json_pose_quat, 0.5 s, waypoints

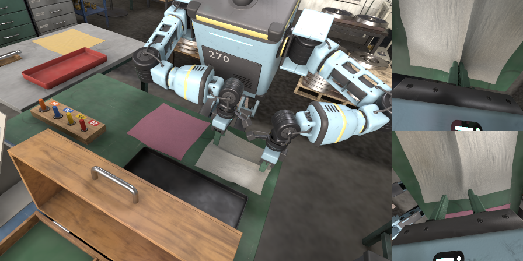R 365 100 45, -2 -1 -100, 100 0 -2, 48. L 384 288 14, 1 -1 -100, -100 -1 -1, 2. Base. Camera 971 252 634, -68 -28 -68, -47 87 11
{"right": {"position": [0.365, 0.100, 0.045], "rotation": [0.003, -0.708, -0.706, 0.010], "gripper": 0.048}, "left": {"position": [0.384, 0.288, 0.014], "rotation": [0.001, 0.710, -0.704, 0.006], "gripper": 0.002}, "base": [0.000, 0.000, 0.000]}

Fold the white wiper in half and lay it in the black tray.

{"right": {"position": [0.378, 0.099, 0.027], "rotation": [-0.001, -0.708, -0.706, 0.007], "gripper": 0.051}, "left": {"position": [0.384, 0.288, 0.012], "rotation": [0.002, 0.710, -0.704, 0.007], "gripper": 0.003}}
